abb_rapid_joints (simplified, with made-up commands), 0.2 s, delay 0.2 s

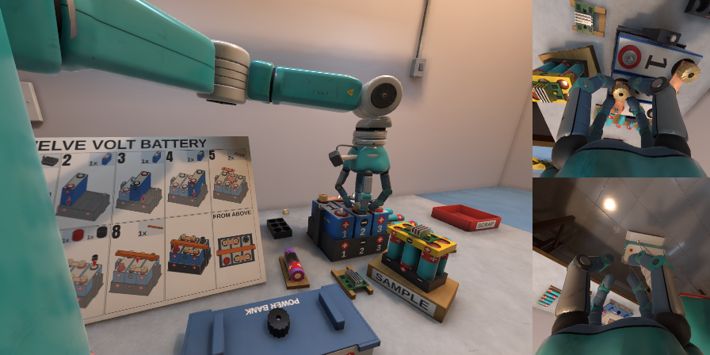R joints 99 98 -80 122 113 -92 -100, 350 -375 283, 0 0 -100, -82 58 0, 31, tips 0 -23 124, 22 0 123, 0 22 123, -22 0 123. L joints 86 43 -81 77 -85 81 168, 545 185 121, 1 0 -100, -45 89 -1, 31, tips 0 22 123, 22 0 123, 0 -22 123, -22 0 123. Torso joints 431. Base. Head 46 14. Camera 142 67 274, 67 70 -25, 72 -70 0
T_ROB_R: MoveAbsJ [98.9,97.5,-79.7,121.8,113.1,-92.4,-99.7], v10, fine, tool0;
T_ROB_R: g_MoveTo 30.9;
T_ROB_R: Set_thumb [0.0,-22.6,123.7];
T_ROB_R: Set_index [21.8,0.0,123.2];
T_ROB_R: Set_middle [0.0,21.7,123.1];
T_ROB_R: Set_ring [-22.0,0.0,123.3];
T_ROB_L: MoveAbsJ [86.0,43.2,-81.4,77.2,-85.5,81.1,167.5], v10, fine, tool0;
T_ROB_L: g_MoveTo 30.9;
T_ROB_L: Set_thumb [0.0,22.3,123.5];
T_ROB_L: Set_index [22.2,0.0,123.3];
T_ROB_L: Set_middle [0.0,-22.0,122.8];
T_ROB_L: Set_ring [-21.6,0.0,123.0];
Set_torso [431.3];
Set_base [0.0,0.0,0.0];
Set_head [45.9,14.3];

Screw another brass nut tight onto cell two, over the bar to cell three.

T_ROB_R: Set_thumb [0.0,-22.7,123.7];
T_ROB_R: Set_index [22.0,0.0,123.5];
T_ROB_R: Set_middle [0.0,22.0,123.2];
T_ROB_R: Set_ring [-22.3,0.0,123.4];
T_ROB_L: MoveAbsJ [86.0,43.3,-81.3,77.3,-85.5,81.2,164.6], v10, fine, tool0;
T_ROB_L: g_MoveTo 21.1;
T_ROB_L: Set_thumb [0.0,16.3,123.5];
T_ROB_L: Set_index [17.2,0.0,123.3];
T_ROB_L: Set_middle [0.0,-18.0,122.9];
T_ROB_L: Set_ring [-16.6,0.0,123.0];
